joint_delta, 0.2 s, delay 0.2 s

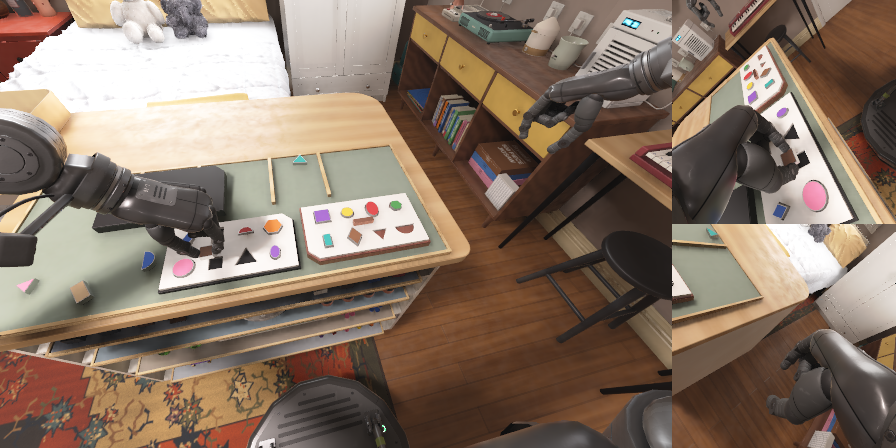R joints 73 81 -36 87 98 -84 -20, 475 -498 144, -1 0 -100, 90 43 -1, 24, tips 15 20 124, 15 74 126, 6 43 74, -10 40 66, -22 39 60. L joints 103 57 -86 118 113 -63 -31, 401 128 62, 0 0 -100, -2 100 0, 8, tips 15 -31 124, 15 -62 125, 7 -45 62, -10 -42 56, -22 -42 51. Torso joints 184. Base. Camera 152 -20 417, 58 -16 -80, -22 -98 3

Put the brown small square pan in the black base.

R500501500501501500500501t500501500i500500500m500500500r500500500l500499499 L480494496500497509483492t501491498i501509497m500501500r500500500l500500500 B500500500
